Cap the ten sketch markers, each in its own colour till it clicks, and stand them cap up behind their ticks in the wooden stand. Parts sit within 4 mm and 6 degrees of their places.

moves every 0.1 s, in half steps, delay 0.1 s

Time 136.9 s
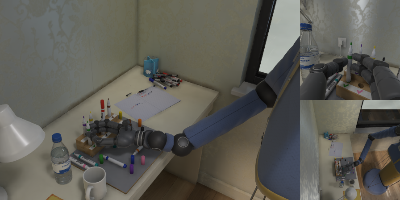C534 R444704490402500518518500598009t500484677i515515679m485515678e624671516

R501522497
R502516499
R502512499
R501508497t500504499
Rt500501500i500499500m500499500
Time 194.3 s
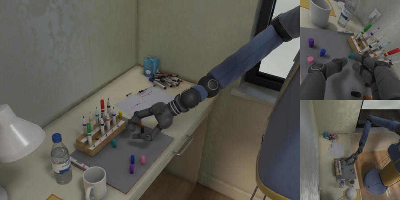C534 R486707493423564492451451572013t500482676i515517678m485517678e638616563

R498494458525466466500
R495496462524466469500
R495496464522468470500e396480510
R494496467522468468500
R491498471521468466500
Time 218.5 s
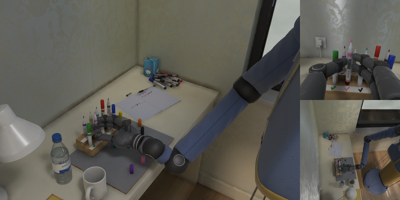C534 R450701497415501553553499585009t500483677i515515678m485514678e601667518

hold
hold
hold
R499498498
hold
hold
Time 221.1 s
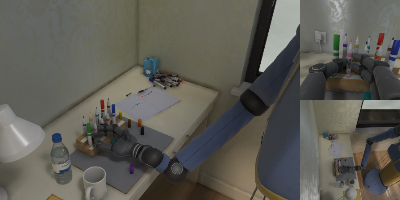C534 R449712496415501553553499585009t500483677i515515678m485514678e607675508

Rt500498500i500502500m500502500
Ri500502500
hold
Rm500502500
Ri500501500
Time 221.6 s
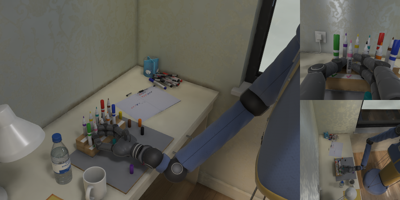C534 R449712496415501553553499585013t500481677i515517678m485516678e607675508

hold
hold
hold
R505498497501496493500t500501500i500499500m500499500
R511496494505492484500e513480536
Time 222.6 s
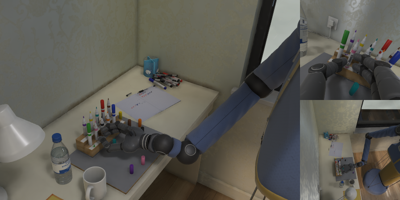C534 R457711492411524538530468590013t500482677i515517678m485517678e614665524

R557484474539452445500e535390608
R554484474537450451500e527390597
R552486474536450456500e518394585
R550488478534452462500e511404571
R543488479530456463500
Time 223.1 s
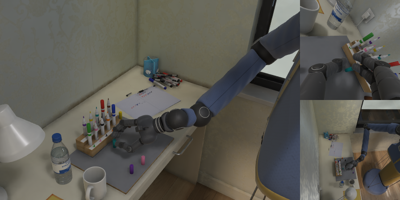C534 R473709484418556514467435569013t500482677i515517678m485517678e622635553

R538490482528458467500
R536492483524458469500
R534494484524458469500
R530494484523458472500e460444528
R526494486523458472500
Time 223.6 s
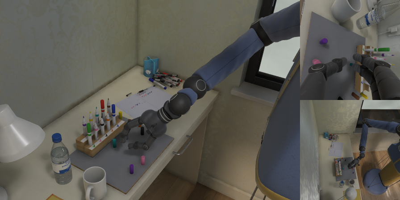C534 R482708480431573503433435535013t500482677i515517678m485517678e620622561

R526494486524456469500
R526496486525452466500
R524498485526448464500e401458505
R524502485526440459500e378454497
R520504487527434454500
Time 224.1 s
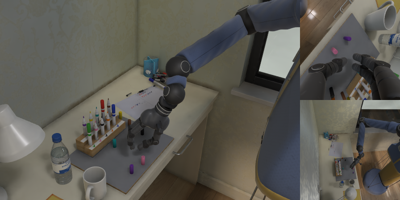C534 R489708476454589496413454485012t500482677i515517678m485517678e603611564

R516506492526430450500
R509508491522430448500e342458459
R505508493517444455500e354444460
R500506496512460467500e380436467
R499502498508478480500
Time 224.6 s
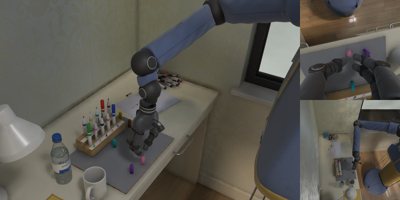C534 R494712474496600499431497428012t500482677i515517678m485517678e561596557

hold
hold
hold
R497514495e487486498
R497530495e478480493
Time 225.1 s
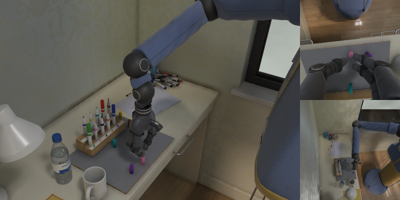C534 R494713474499600500433500426012t500482677i515517678m485517678e556593555

R497532495e489494497
R501528497
R502520499
R502512499
R501506497
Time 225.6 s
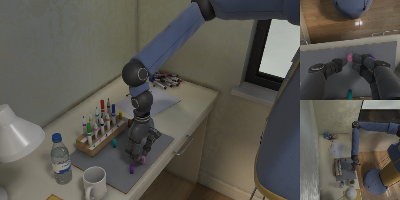C534 R493720474500600501433500426012t500482677i515517678m485517678e554594553

R501502497
hold
Rt500505500i500496500m500496500
Rt500506500m500495500
Rt500506500i500495500m500495500
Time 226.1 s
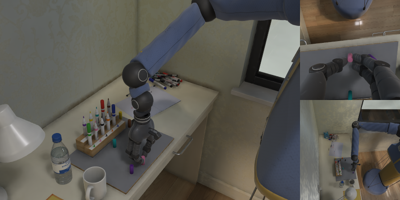C534 R493721474500600501433500426009t500484677i515516678m485515678e555595553

Rt500500499i500501500m500495500
Ri500500499m500495500
Rt500503499i500497499m500500499
Rt500507499i500495499m500499499
Rt500508498i500494499m500499499
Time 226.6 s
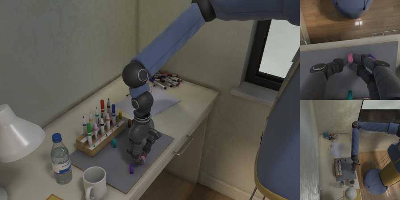C534 R493721474500600501433500426005t500485677i515516678m485509677e555595553

Ri500493498
R501494497t500505498
R501490497
R501480497
R501468497
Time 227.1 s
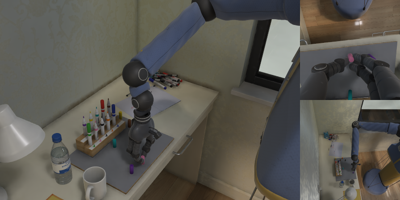C534 R493719474499600501433500426003t500487677i515517679m485508677e555594554

R499458498e500472509
R499454498e495456512
R501468497e492464506
hold
hold
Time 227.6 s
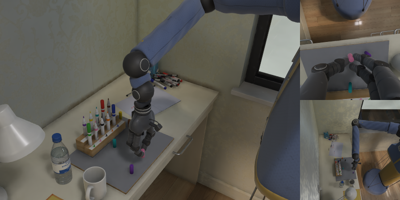C534 R493711474499600501433500426003t500487677i515517679m485508677e553586555

hold
R497492499499482498500i500490496m500498499
R491484500498462496500t500510496i500487495m500495498
R476470506498444496500t500513494i500485494m500493497
R461458512498432496500
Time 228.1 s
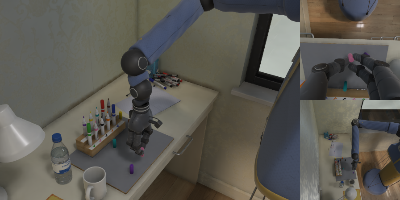C534 R492709475501600500449500414000t500488677i515516679m485505676e552585555

R448452517497430495500i500484494e468448490
R439448521497432495500e464442488
R432446525498436496500
R430448526496440497500
R426450528496440497500
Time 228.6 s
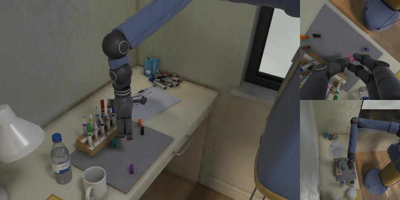C534 R476696481505600499511498401000t500489676i515517679m485503675e544571552

R426454531496440497500e456434473
R424458532496442497500e447420465
R423462534496442497500e452436465
R424472536496438497500
R428480534495440498500
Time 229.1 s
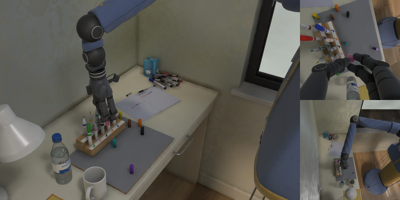C534 R455685490509600499563493423000t500489676i515517679m485503675e532554544

R444488527496454500500
R467496520498470501500
R488500507500484500500
hold
hold
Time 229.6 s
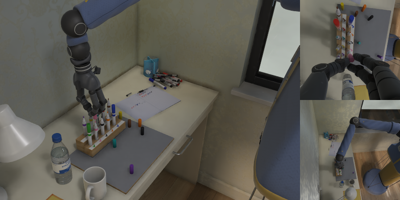C534 R444684496510599498584490447000t500489676i515517679m485503675e525550538

R501496497501500502500
hold
R501502497t500511496i500483493
R498510496
R496514497
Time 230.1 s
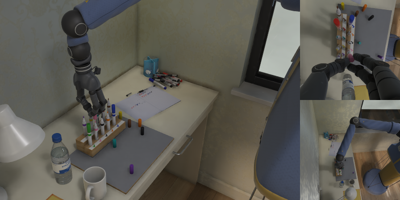C534 R444685496510600499584491447000t500489676i515517679m485503675e525550538

R499512498
R501512497
R501516497
R501522497
R500524496
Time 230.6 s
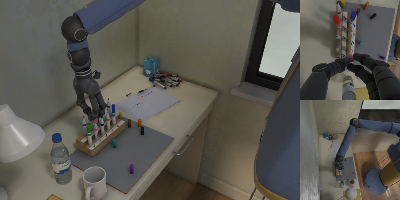C534 R443690497510600499584491447000t500489677i515517679m485503675e524553537

R500522496
R501516497
R504510498
R503510496e493510495
R501510497e492508493
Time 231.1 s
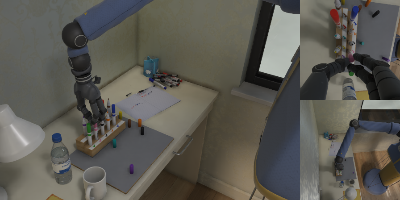C534 R443695496510600499584491447000t500489677i515516679m485503675e523557536

R501508497
R504502498
R504494498
R502484499
R501472497
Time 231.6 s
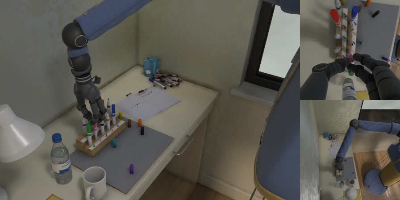C534 R443694496510600499584491447000t500489677i515517679m485503675e523556536

R503472496
hold
hold
hold
R501508497
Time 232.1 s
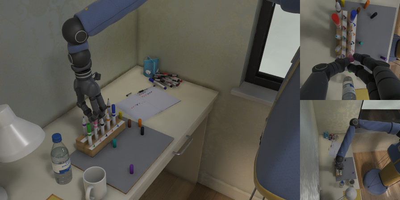C534 R443691496509600499584491447000t500489677i515517679m485503675e524554537

R501516497
R501514497
R501508497t500508497i500487495
Rt500503499i500495499m500499500
Rt500499500i500501500m500501500
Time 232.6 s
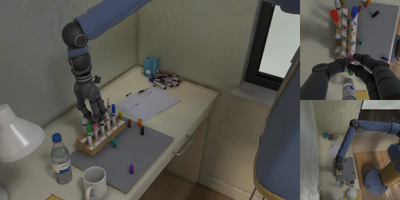C534 R443694496510600499584491447000t500488677i515517679m485503675e523556536

Rt500498500i500502500m500503500
Rt500497499i500503499m500504500
Rt500496499i500504499m500505500
Rt500492500i500505499m500511502
Rt500494501i500502500m500511503
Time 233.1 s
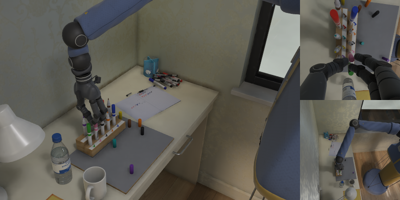C534 R443694496510600499584491447011t500482676i515522678m485509675e523556536

Rt500497500i500498500m500509502
Rt500499500m500505502
Ri500497500m500503501
hold
hold
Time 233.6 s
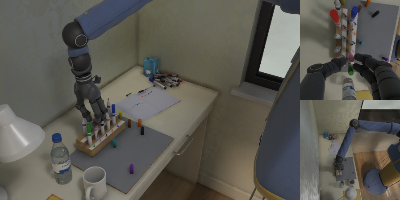C534 R443694496510600499584491447018t500479677i515520678m485518678e523556536

Rm500501500
R501492497t500502499i500498499m500499499
R501486497t500506498i500496499m500496499
R513474502501500502500t500502500i500498500m500499500
R532458510500500504500t500505498i500496499m500496499
R559460521500500504500t500498501i500501501m500501501
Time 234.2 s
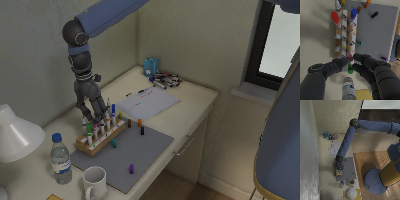C534 R445690497508600499584492447012t500482676i515517678m485517677e528552540

R584484534500500504500t500499501i500500501e571482560
R599512540500500504500i500501501m500501501
R600530539499500503500
R598544539499500503500
R592552537499500503500
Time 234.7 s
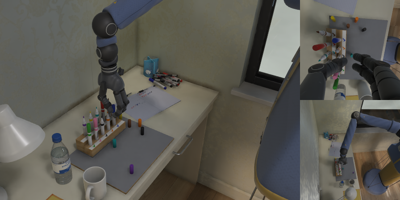C534 R466690506504600499585496447013t500482677i515517678m485517678e545551554

R591558535500500504500e573532543
R586564534500500504500
R570562526500500504500
R544552515500500504500
R522534507
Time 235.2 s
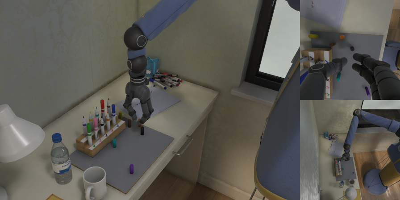C534 R489707516500600499585500447013t500482677i515517678m485517678e565560565

R507514501
hold
hold
hold
hold
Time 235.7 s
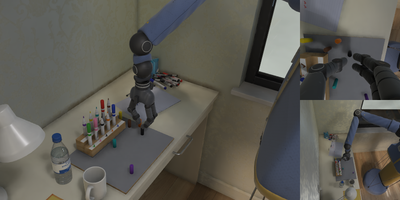C534 R492712518499600499585500447013t500482677i515517678m485517678e567563566

R500510500
R498524501
R500530500
R499526498
R501520497e493514495
